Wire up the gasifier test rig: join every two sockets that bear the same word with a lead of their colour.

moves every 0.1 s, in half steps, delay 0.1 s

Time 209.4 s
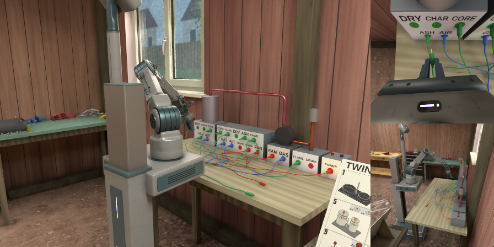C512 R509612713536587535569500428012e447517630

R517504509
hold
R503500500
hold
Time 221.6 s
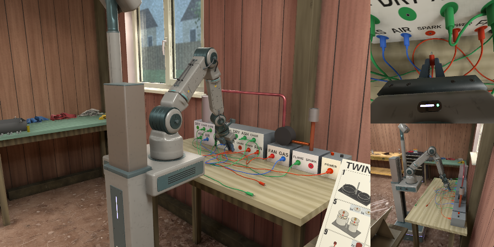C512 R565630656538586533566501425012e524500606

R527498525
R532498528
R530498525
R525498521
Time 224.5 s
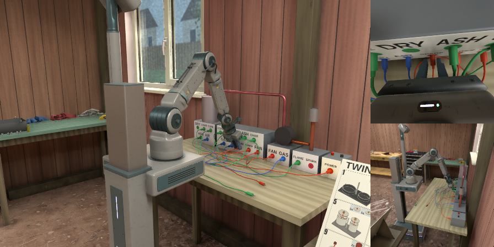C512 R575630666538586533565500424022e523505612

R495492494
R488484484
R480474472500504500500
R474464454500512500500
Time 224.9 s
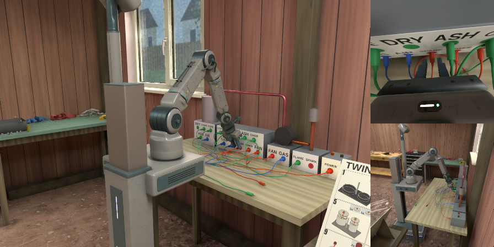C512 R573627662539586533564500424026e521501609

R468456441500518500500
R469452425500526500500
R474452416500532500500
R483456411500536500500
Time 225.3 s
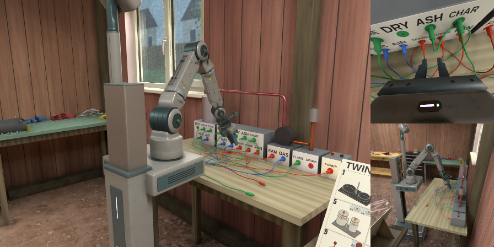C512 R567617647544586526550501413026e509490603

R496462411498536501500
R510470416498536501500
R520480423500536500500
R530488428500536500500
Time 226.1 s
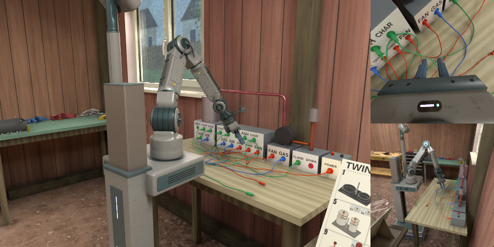C512 R574609614550586500499501400026e492488608

R520500418499536498500e485530542
R514502418499536498500e492532542
R513504416500536500500e503528533
R513506413500536500500e515526526
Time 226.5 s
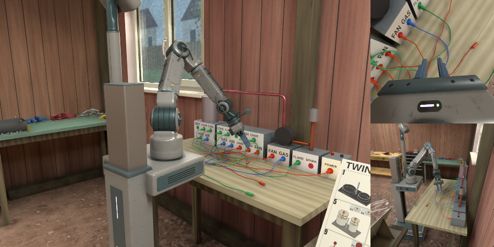C512 R578610596549586487472501404026e491494615

R512510412500536500500
R509516414500536500500
R509524411500536500500
R509532414498536501500
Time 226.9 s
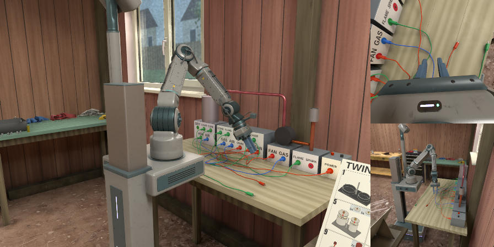C512 R580613577543586474448501415026e500499618

R508538417500536500500
R509542421500534500500
R509542424500532500500e569542504
R508540435500528500500
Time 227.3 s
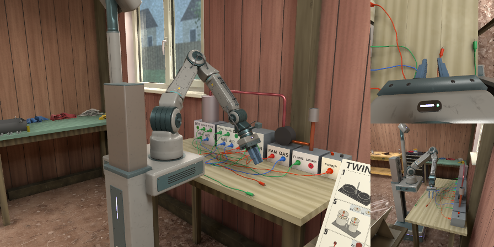C512 R582622560535587464427501431026e515507619

R507536451500520500500
R506528465500512500500
R504518479500506500500
R503510490
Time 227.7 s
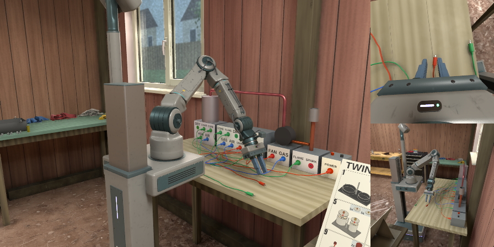C512 R584628552531587461420501439026e525511617

hold
hold
hold
hold
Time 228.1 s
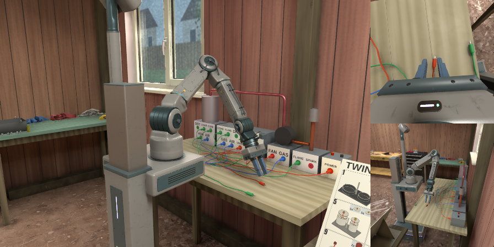C512 R584628552531587461420501439026e526511615

hold
R495510504500502500504e498514514
R491522505e501524520
R491530505498500501500e503538526
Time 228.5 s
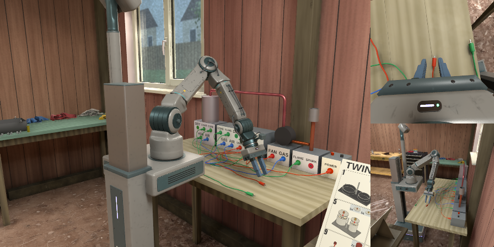C512 R583631552530587460420501440030e526514618

R492534503e504544530
R497532502e504544528
R500528503e505540522
R500520500e502530516
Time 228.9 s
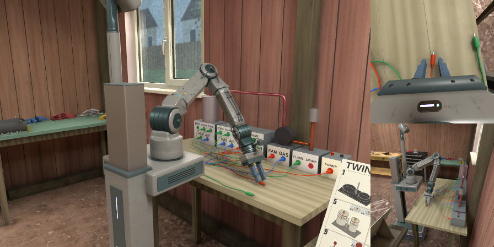C512 R582637553530586460420500440030e527523623

R500512500e501520512
R499506498
hold
hold
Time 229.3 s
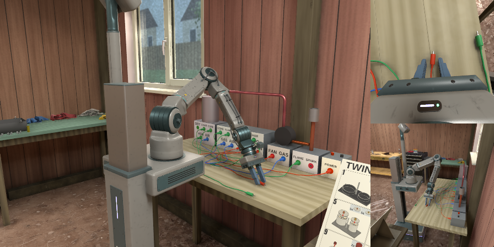C512 R582639553530586460420500440030e527525625

hold
R500502500501500502470
hold
hold
hold
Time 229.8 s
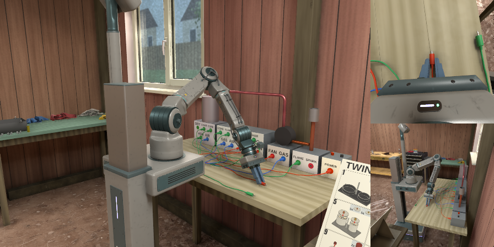C512 R582639553530587460420500440012e527525624

hold
hold
R500494500500500500504
R501486502500498500500
R504474505500494500500
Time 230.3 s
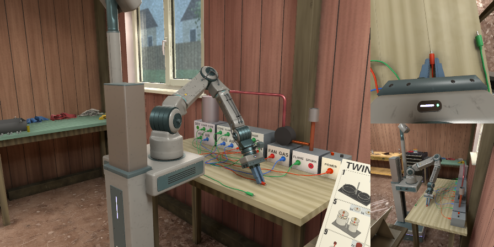C512 R582638553530587461420500439012e527523624

R509466508498488501500
R516462510498480501500
R521462511500472500500
R526464513500466500500
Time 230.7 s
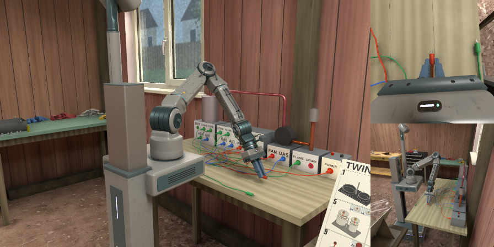C512 R585630555535587465430500429012e523518623

R530468512500464500500
R534474511500464500500
R537478511500462500500
R540480512500462500500
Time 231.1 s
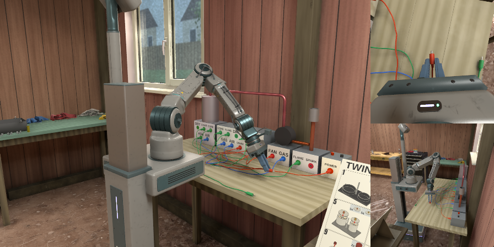C512 R592624558543587476452500412012e521521626

R544482511500462500500
R544486511500462500500
R546490510500464500500
R544496511500464500500
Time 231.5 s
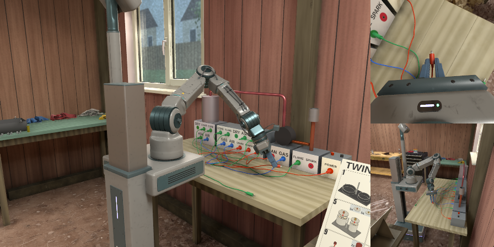C512 R601621560548587489478500403012e526523624

R546500510500462500500
R546504510500462500500
R544506511500464500500
R544510511500464500500
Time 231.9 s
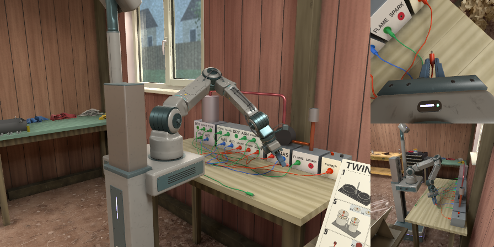C512 R611621562550587502505500400012e534527620

R543512512500462500500
R543512512500462500500
R543512512500464500500
R542514515501464502500
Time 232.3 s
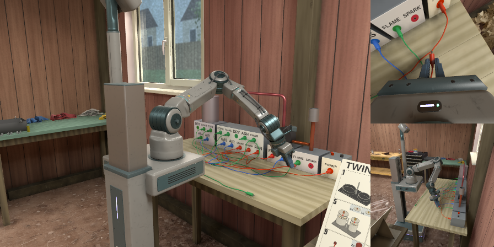C512 R621624565547587516533500405012e543531614

R542514518501462502500e537528473
R539516517500464500500
R538516519500466500500
R536516520500472500500
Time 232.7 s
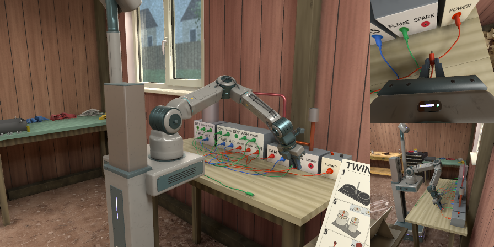C512 R629627569540587528557500418012e550537608

R535514518500480500500
R524512514500488500500
R515506509
R507502505502498499500
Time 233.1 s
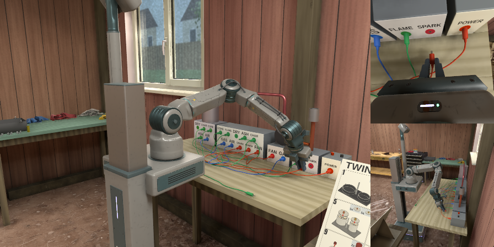C512 R635630572537587532565500424012e554540605

hold
hold
R500500500
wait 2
R508500507
R517500515
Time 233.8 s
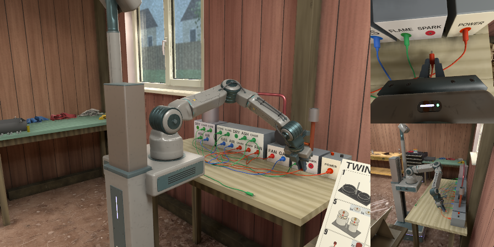C512 R635630572538587533565500424012e554540605

R527502522e501514504
R532504528e502522506
R530504528e502516503
R525500521
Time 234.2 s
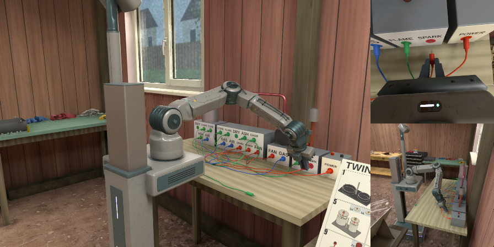C512 R641631578537587533565501424012e555544606

R520500515
R518500514
R517500515500500497500
R519500518503500495500
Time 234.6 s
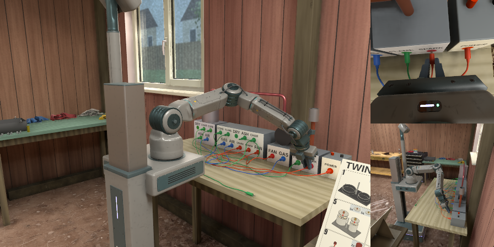C512 R645630581537587532565500424012e555545605

R519500518
R522500518505500496500
R526500523505500493500
R527500524
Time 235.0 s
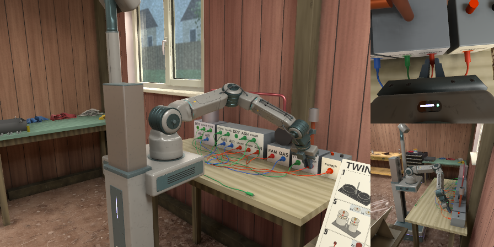C512 R646630582538587533565501424012e556545604

R525500521504500492500
hold
R522500521
hold
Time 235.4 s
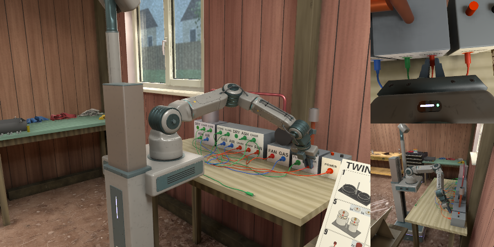C512 R647630582538586533565501424012e556545604

hold
R517500515503500495500
R510500510500500497500
R504500505500500500500e498504504
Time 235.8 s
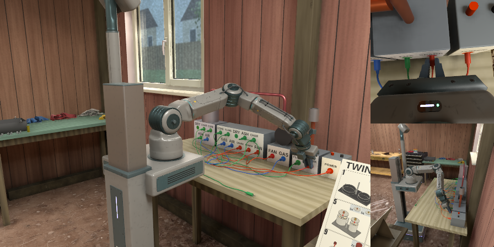C512 R647630582538586533565500424012e556545605

R497500500498500501500
R497502500
hold
hold
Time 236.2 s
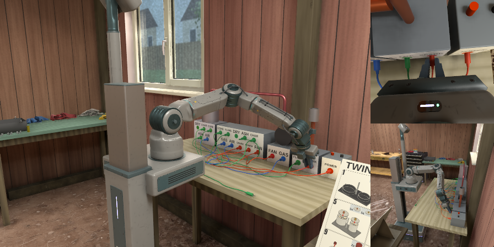C512 R647630582538587532564499423012e555545606

R497502500501498502510
hold
hold
hold
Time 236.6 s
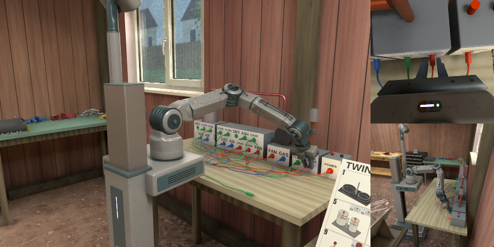C512 R647631582538587532565500424022e556545605

R498496497500500500504
R492492493
R483486488500502500500
R472480481500506500500
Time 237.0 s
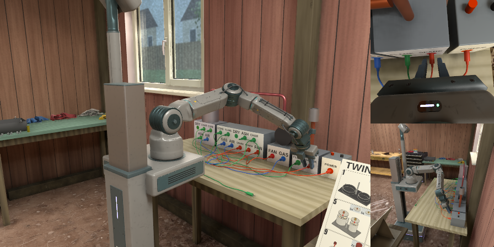C512 R645629580538587532564500424026e555543605

R461474470500514500500
R452470462500522500500e472466522
R447472455500528500500e467466526
R445476457500534500500e467468526
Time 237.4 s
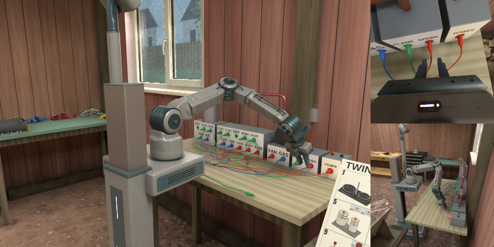C512 R635624573542587526552500415026e550536609

R448480460500536500500
R447484463498538501500
R450488466500538500500
R451492467499538498500
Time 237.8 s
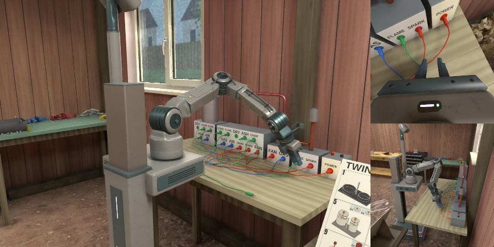C512 R624620564548587514527500404026e542530614

R451496467500538500500
R448496467500536500500e470492524
R447496465500536500500
R444498465500538500500
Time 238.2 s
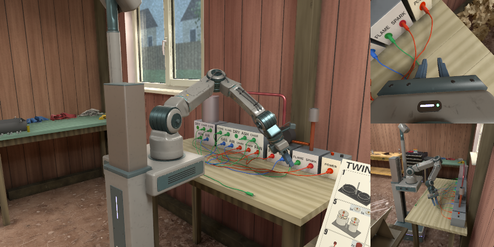C512 R613619557550587500500500400026e536527619

R443500463500538500500
R443500461500538500500
R441500460498536501500
R441500460498536501500
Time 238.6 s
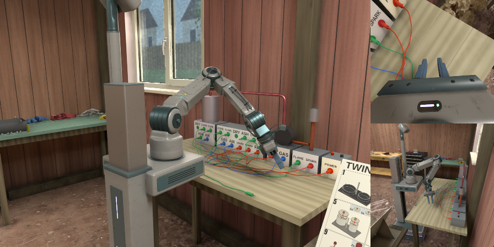C512 R600619549548587486472500404026e531524621

R439502462499538498500
R439504462499538498500
R439506462500538500500
R439508462500538500500
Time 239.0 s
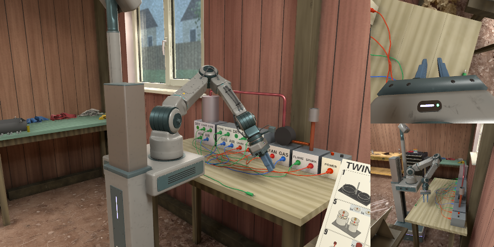C512 R587620541542586473446500416026e528522622

R441510460500538500500
R442512462500536500500
R445516462500536500500
R446520464500536500500
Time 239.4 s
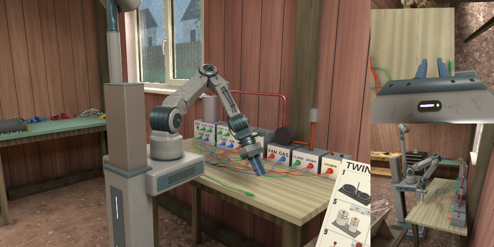C512 R575623533534586462425500433026e528522622

R454520468500532500500
R464520470500524500500
R476518476500516500500
R486516486500510500500
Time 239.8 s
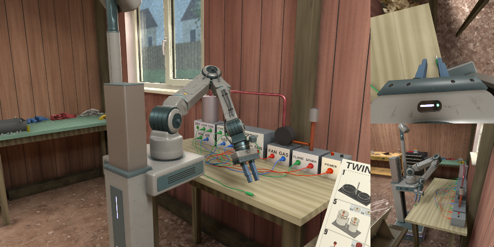C512 R567627526526586457414500449026e532525620

R492510493
hold
R500500500
hold
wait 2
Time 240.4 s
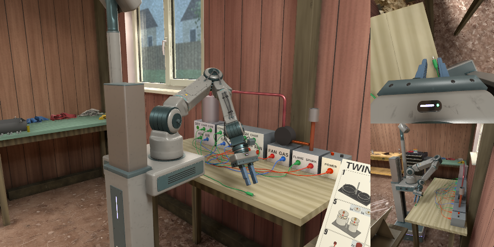C512 R566628525525586456413500450026e533526620

R494510502501504502503
R488522504501506502500
R485532504500506500500
R488536504500506500500
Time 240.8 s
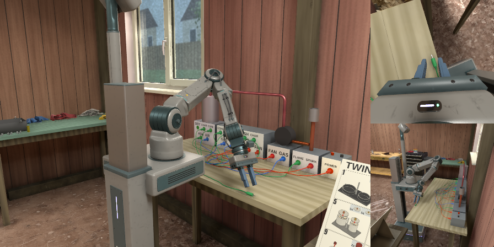C512 R564632526523587456412500453029e534530622

R492534503
R497530500
R500522500
R500514500
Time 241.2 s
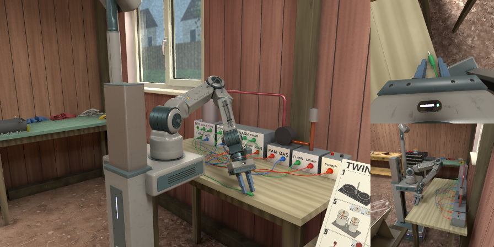C512 R563639526522587455411500455029e536538624

R500506500
hold
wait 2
R500504500501500502471
hold
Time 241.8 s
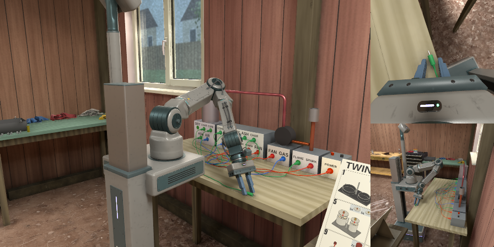C512 R563639526523587455411500455029e536539624

hold
hold
hold
R499502498498500501500
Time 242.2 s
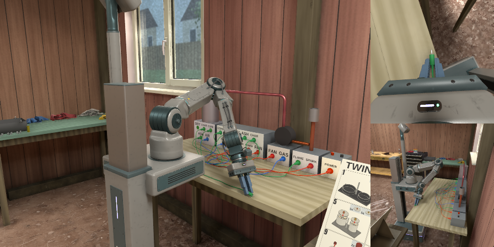C512 R563639527522587456411500455012e536538624

hold
hold
R500496503500500500504
R501488507
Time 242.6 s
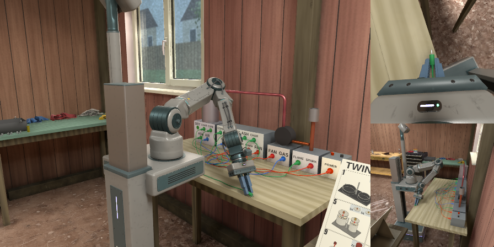C512 R563639527522587455411500455012e536538624

R505472516500498500500
R510458528500494500500
R516446546500488500500
R526440561500484500500
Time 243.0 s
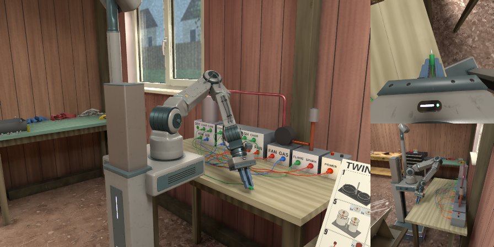C512 R565631533524587457413500451012e529524623

R530442570501482502500
R533448574501480502500
R531448575500476500500e438408450
R521448575499472498500
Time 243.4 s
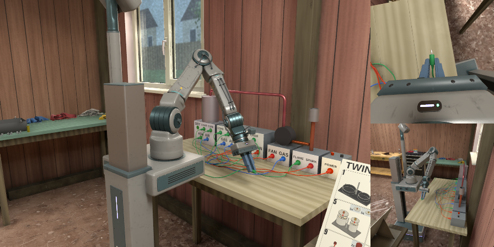C512 R571619548530587461421500438012e515500612

R505456577499470498500
R494464579500470500500
R492474580500468500500
R495484588500464500500
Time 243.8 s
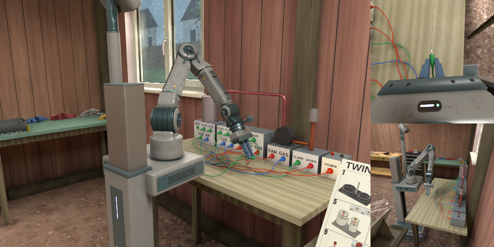C512 R571611565539587469438500422012e497496617

R496492592500464500500
R494496592501464502500
R489498593501464502500
R487500590500464500500
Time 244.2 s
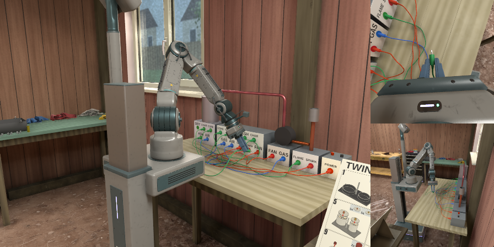C512 R569609585545587480461500408012e488492614

R484500586500464500500
R480500585501464502500
R478500581501462502500
R475500578500462500500
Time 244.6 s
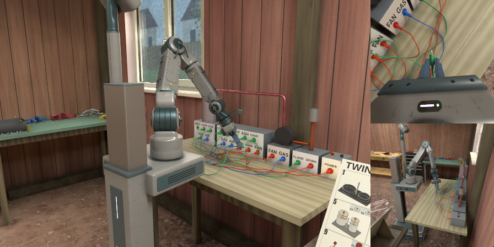C512 R565609603549587493487500401012e486487607

R475500578500464500500
R472502581501464502500
R473502582501464502500
R476500580500464500500
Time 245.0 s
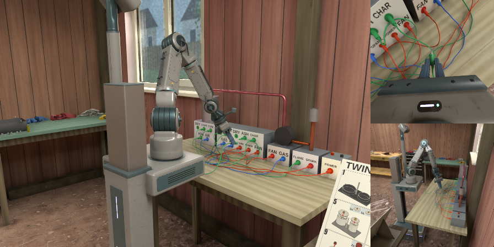C512 R560610620549587507514500401012e487484602

R479502583500464500500
R483504588501464502500
R488504588501464502500
R493506587501464502500
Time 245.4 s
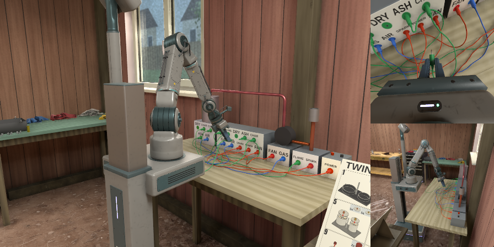C512 R556610638545587520540500408012e491484602

R499508585500464500500
R506510579500466500500
R513510568501474502500
R516510556501480502500
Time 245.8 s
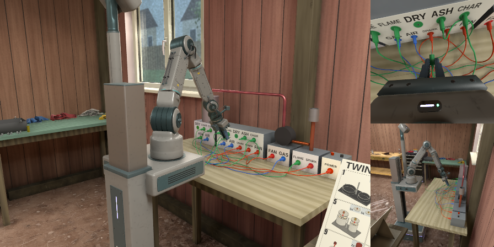C512 R557612655539587530561500421012e499488605

R514508537500488500500
R509506521500494500500
R504502512
hold
